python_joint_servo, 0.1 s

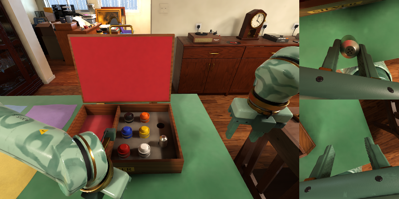R joints 125 58 -106 119 -116 103 -143, 470 -263 186, 11 -2 -99, -18 -98 0, 54. L joints 112 33 -107 140 97 -90 114, 374 94 99, 24 -9 -97, -38 -93 -1, 30. Torso joints 237. Base. Head 0 35. Camera 199 0 507, 81 0 -58, 0 -100 0
right.servo_j([2.183, 1.012, -1.846, 2.078, -2.027, 1.801, -2.488])
right.gripper.move(0.054)
left.servo_j([1.957, 0.574, -1.873, 2.437, 1.701, -1.573, 1.992])
left.gripper.move(0.030)
torso.move(0.237)
base.move(0.000, 0.000, 0.000)
head.move(0.000, 0.619)

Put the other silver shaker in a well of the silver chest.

right.servo_j([2.182, 1.012, -1.846, 2.077, -2.027, 1.800, -2.488])
left.servo_j([2.032, 0.567, -1.799, 2.381, 1.855, -1.589, 1.925])
left.gripper.move(0.022)
